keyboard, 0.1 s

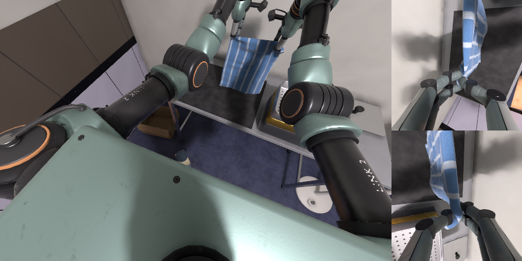R 335 325 556, 14 92 37, 34 -40 85, 0, tips 0 -4 145, 12 2 146, -12 4 147. L 168 304 621, 15 92 37, -34 40 -85, 0, tips 0 11 143, 12 1 145, -12 5 144. Base. Camera 1426, 0 89 45, 100 0 0

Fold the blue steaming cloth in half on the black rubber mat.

R> d3 w9 i2 L> d4 w9 i2 l1
